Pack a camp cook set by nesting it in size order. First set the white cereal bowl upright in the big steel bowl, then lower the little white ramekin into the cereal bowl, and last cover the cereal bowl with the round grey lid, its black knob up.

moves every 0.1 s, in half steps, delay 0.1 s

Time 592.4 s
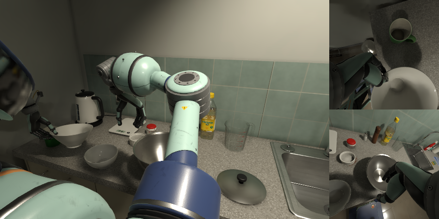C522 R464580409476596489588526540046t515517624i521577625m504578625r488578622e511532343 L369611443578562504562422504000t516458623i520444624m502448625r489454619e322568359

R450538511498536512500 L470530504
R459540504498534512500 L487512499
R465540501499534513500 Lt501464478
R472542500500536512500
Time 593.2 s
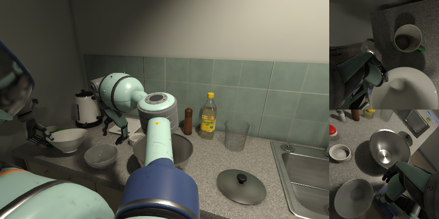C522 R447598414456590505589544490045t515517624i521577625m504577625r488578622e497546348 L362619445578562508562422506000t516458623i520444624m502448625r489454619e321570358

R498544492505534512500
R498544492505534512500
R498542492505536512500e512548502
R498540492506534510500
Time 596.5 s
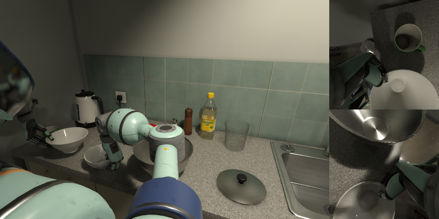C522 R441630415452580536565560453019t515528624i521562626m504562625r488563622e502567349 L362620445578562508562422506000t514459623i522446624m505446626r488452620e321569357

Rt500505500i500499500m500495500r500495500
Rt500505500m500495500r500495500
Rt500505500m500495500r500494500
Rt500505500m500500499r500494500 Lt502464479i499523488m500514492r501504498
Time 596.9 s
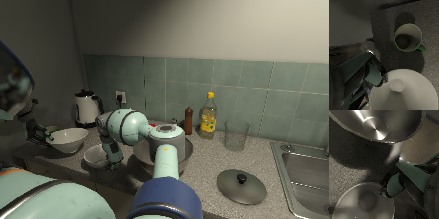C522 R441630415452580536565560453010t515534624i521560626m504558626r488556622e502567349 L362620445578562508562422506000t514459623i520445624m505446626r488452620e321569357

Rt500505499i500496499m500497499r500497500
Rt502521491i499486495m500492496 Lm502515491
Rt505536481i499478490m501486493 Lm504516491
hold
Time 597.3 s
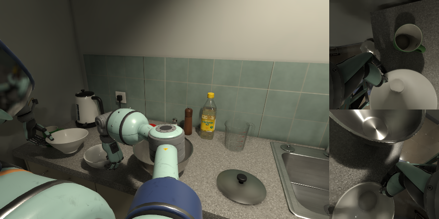C522 R441630416452580536565560453006t515537624i521558625m504557626r488552622e502567349 L362620445578562508562422506000t515459623i521445624m501448625r488453620e321569357

Rt503529486i498483493m501489495
Ri495486494m500491496 Lm501514492
hold
Ri499485494 Li498522488m500513493
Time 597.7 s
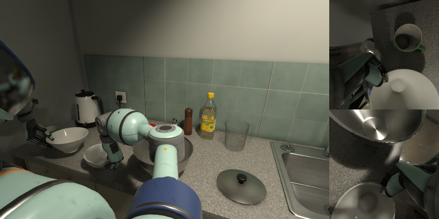C522 R441631416452580535565560453004t516537624i520557624m504555625r488552622e501567349 L362620445578562508562422506000t515459623i522445624m506447625r488453620e321569357

hold
hold
R499494495
hold
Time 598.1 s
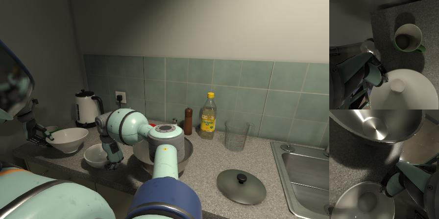C522 R441630415452580535565560453004t516537624i521557625m504555625r488552622e501567349 L362620445578562508562422506000t515459623i521445624m505447625r488453620e321569357

hold
R501496494
hold
R503480495502498501500
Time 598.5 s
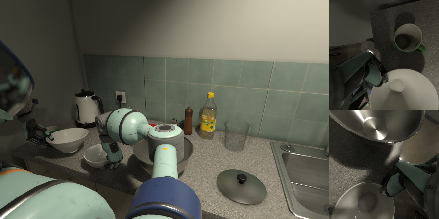C522 R441630416452580535565560453004t516537624i521557625m504555625r488552622e501567349 L362620445578562508562422506000t515459623i521445624m505447625r488453620e321569357

R507458495502494501500 Lr501505497
R520430498502486501500
R535410499501478503500t502533483i499482492m501490496
R542400499501472503500t503537479i499480490m501489495 L513494489500504496500
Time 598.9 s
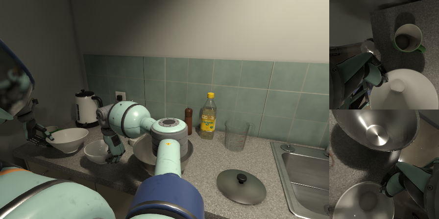C522 R444620416450580532568560458004t516537624i521557625m504555625r488552622e504563349 L362620445578562508562421506000t515459623i521445624m505447625r489453619e321569357

R547400499502470501500t504540476i499478489m501488494 L533496482500506496500
R555406501502466501500 L558498475501510498500
R570414503501464503500 L574498471501514498500
R585432505499464502500t503539476 L588496467502518497500
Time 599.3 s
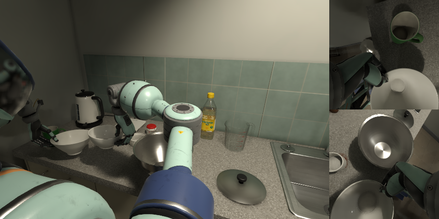C522 R455600417443580519576560475002t516538624i518557624m503554624r488552622e511552348 L371620442579562503562421503000t515459623i520445624m505447625r489453619e321570358

R597450504502466501500 L592498465502518497500
R602470503502468501500 L594498464499518497500
R605486505502468501500 L594498464499518497500
R605494505501468503500 L591498466502518497500e546518545
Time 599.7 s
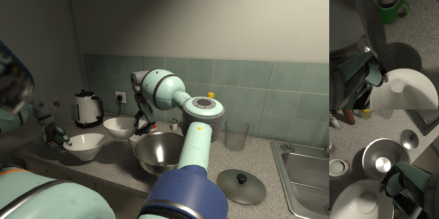C522 R475591419441580504580560495002t516538623i518557624m503554624r488552622e522547344 L392621434578562492562421494000t515459623i520445624m505447625r489453619e324572361

R606496503499468502500 L583502467502518497500
R605498502500468500500 L561512475499512497500
R605502502502468501500 L531526483499506497500
R596510502502468501500 L507528492
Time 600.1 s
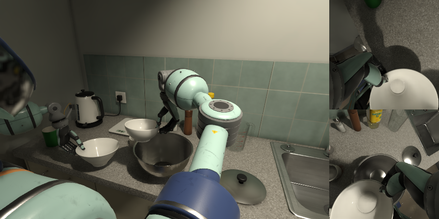C522 R499591421441580489579560514002t516538623i518557624m503554624r488552622e531547341 L408623429577562484561422488000t515459623i520445624m505447625r489453619e330575366

R583520499502470501500t502538477i501477489m502490495 L499520495
R555528497500476500500
R526530494500482500500 L498500496499500497500
R505520491501490503500
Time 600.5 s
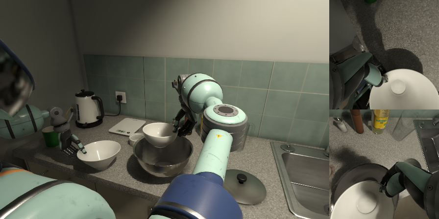C522 R515597422445580477574560530003t516538623i521557624m504555625r488552622e534550340 L408627428577562484560421487000t515459623i520446624m505447625r489453619e330577366

Rt501538477i498479490 Lt503464480
hold
hold
hold
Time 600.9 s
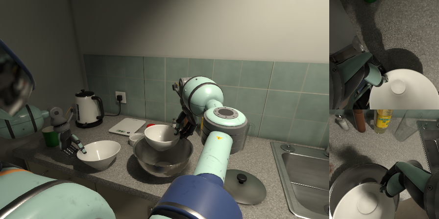C522 R515599422445580476573560532003t514538623i521556624m505556625r488552622e534552340 L408627428577561484560421487000t515459623i520446624m505447625r489453619e330577366

Rt503538477m500486494
R496498491
hold
R496498491t505537478i499484492m502484492
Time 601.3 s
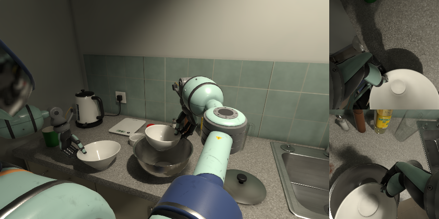C522 R515599422445580476573560532000t513540623i521553623m503557626r488552622e534552340 L408627428577561484560421487000t515459623i521446624m505447625r489453619e330577366

R497498489499500502500
hold
R497496489
R497504489500500500500 L499500497499500502500t501477489i499513494m500508496r500503498
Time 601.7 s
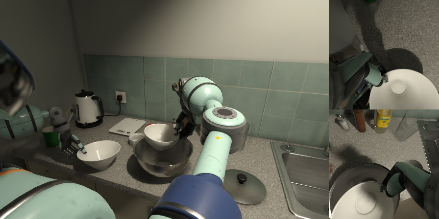C522 R515599422445580476573560532000t514539623i517551622m506557625r488552622e534552340 L408627428577561484560421487000t515459623i521446624m505447625r489453619e330577366

R496522491501500498500 Lt500496498i500502499m500501499r500501500
R497546494503500495500 Lt500501500i500499500m500499500r500499500
R496570495506500490500
R494578494507500483500 Lt500499499i500498500m500498500r500500499
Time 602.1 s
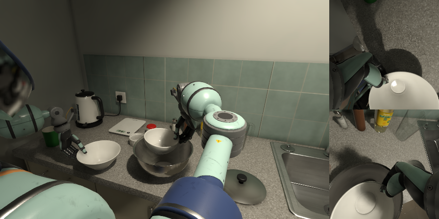C522 R515606423448582477575557533000t514539623i517551622m506557625r488552622e535554340 L408627428577562484561422487002t515463624i520445624m505446625r488451620e331577367

R494570494509500480500 Lt500499499i500498500r500499500
R497552494511500476500 Lt500502499i500496500m500495500r500496500
R499536493511500476500 Lt500508500i500491501m500491500r499486501
R499524495510500478500t504538477i502486494m499484492 Lt500513500i501487501m499488500r500483501
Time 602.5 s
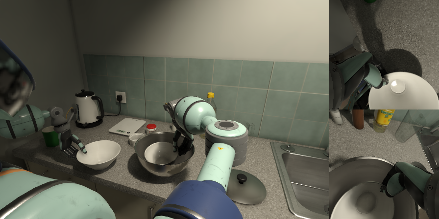C522 R515621423463591483584541537000t514539623i517551622m506557625r488552622e537560339 L408627428577562484561421488007t515464623i520442624m505443625r488449620e331577367

R499516495509500480500 Lt500514501i501486501m499487500r500488501
R499510495508500482500 Lt500508501r500489501
R500508496507500483500i499490496m497483490 Li500496501
R500508496507500483500 Li500500501
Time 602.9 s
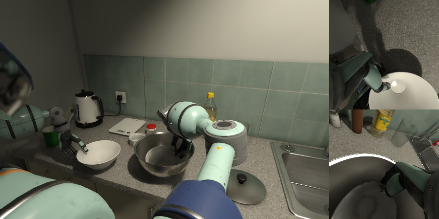C522 R515625424478597490589525539000t515540623i522551622m509556626r488552622e537560339 L408627428577562484561421488035t515478624i521427625m504429625r488432621e331577367

R503508495508500482500 Li500502500
R500506496508500482500t504536478i500486494m500485491
R500506496507500483500t504535478i500484493
R499504495507500483500
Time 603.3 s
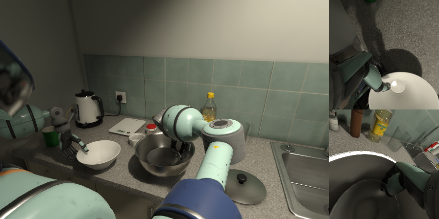C522 R516627424491600496591510540000t515543622i522554624m501553625r488552622e536559340 L408627428577562484561421488034t515478624i521429625m504429625r488429621e331577367

R499502495507500483500t503536478i497481491m504487493r500497500
R499504495506500485500
R500504496505500487500 L499498497
R499504497503500490500t504534479i498477489m504486493r501492496
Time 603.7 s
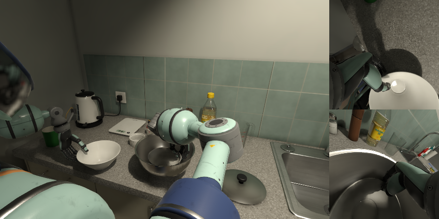C522 R517628424503600502592497540000t515544622i521556625m501553624r487551622e534559341 L408627428577562484561421488034t515478624i521429625m504429625r488429621e331577367

R499504497
hold
Rt503534479i498476488m503485492
hold
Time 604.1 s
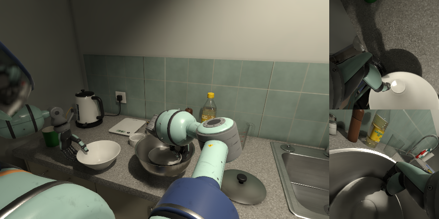C522 R517628424506600503591493540000t515544622i521556625m503553625r487549621e533559341 L408627428577562484561421488034t515478624i521429625m504429625r488429621e331577367

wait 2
L498500499
hold
L498500499
Rt502534479i498475487r502496498
hold
R500496496
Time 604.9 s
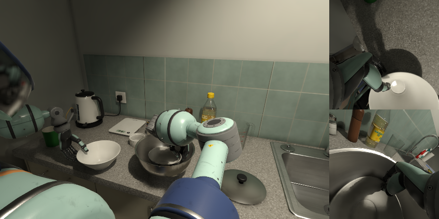C522 R517628424506600503591493540000t515544622i521556625m501552624r487548621e533559341 L408627429577562484561421488034t515478624i521429625m504429625r488429621e331577367

hold
hold
hold
R500496496
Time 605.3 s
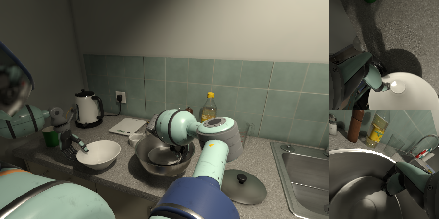C522 R517628424506600503591494540000t515544622i521556625m501552624r488548621e533559341 L408628429577562484561421488034t515478624i521429625m504429625r488429621e331577367

hold
hold
Rt502533480m504486492
hold
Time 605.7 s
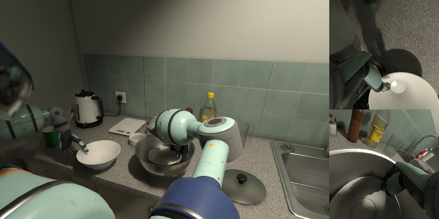C522 R517628424506600503591494540000t515544622i521556625m501552624r488548621e533558341 L408628429577562484561421488034t515478624i521429625m504429625r488429621e331577367

R498502496t500520491i499485494m503492496r500498499
R497506498501500498500t500502499i500499499m500499499r500499500
R495506497t499500500i500501500m499500500r500501500
Rt499500500m499500500
